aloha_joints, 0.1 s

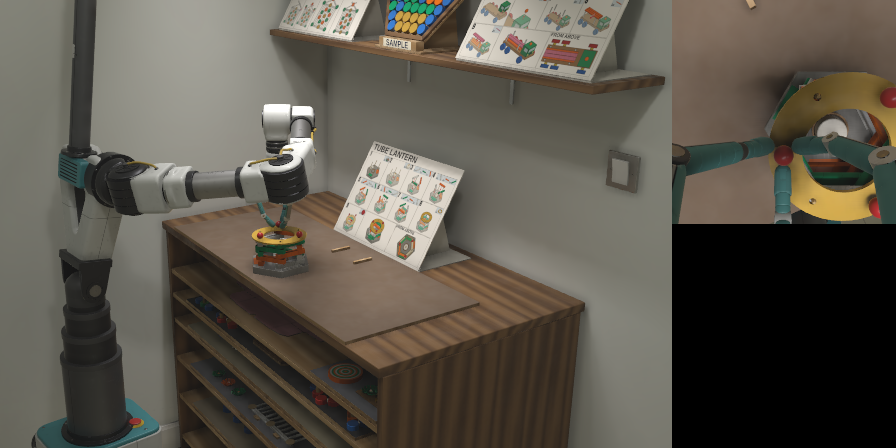R joints 110 57 -87 108 -80 100 25, 486 -217 116, 0 0 -100, -90 -44 0, 19, tips 0 -17 199, 13 7 199, -14 7 200. Torso joints 244. Base. Camera -819 -2055 863, 60 73 -32, 77 -63 0
[1.918, 0.992, -1.523, 1.877, -1.400, 1.751, 0.443, 0.11, 0.000, -0.017, 0.199, 0.013, 0.007, 0.199, -0.014, 0.007, 0.200, 0.244, 0.000, 0.000, 0.000]

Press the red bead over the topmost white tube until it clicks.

[1.926, 0.990, -1.517, 1.874, -1.392, 1.760, 0.443, 0.14, 0.000, -0.019, 0.199, 0.017, 0.009, 0.199, -0.017, 0.009, 0.200, 0.244, 0.000, 0.000, 0.000]
